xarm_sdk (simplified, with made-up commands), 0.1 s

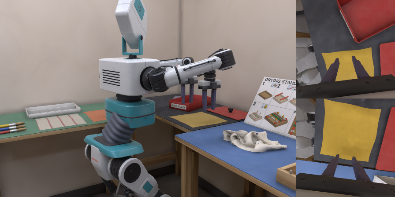R 480 -181 91, 0 0 -100, 98 -19 0, 49. L 513 25 93, 0 1 -100, 98 -18 -1, 49. Base. Camera -765 -1189 484, 60 77 -21, 78 -62 -1
right.set_servo_cartesian([479.5, -180.9, 91.3, -179.8, 0.1, 79.2])
right.set_gripper_position(327)
left.set_servo_cartesian([512.7, 24.9, 93.0, -179.7, -0.7, 79.3])
left.set_gripper_position(326)
base.move(0.0, 0.0, 0.0)

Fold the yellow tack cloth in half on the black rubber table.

right.set_servo_cartesian([480.2, -183.0, 60.3, -180.3, 0.0, 74.7])
left.set_servo_cartesian([519.9, 16.4, 61.0, -179.8, 0.3, 74.8])
base.move(-0.1, 0.0, 0.0)
